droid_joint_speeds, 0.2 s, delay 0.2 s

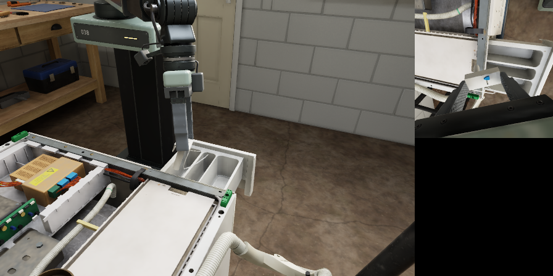R joints -48 121 -3 -74 120, 531 523 97, 22 17 -96, -92 -30 -26, 69. Torso joints 655. Camera 1009 766 426, -79 -32 -52, -39 92 2

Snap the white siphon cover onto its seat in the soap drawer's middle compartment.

[0.07, -0.046, 0.55, -0.02, 0.48, 0.46, 0.000]
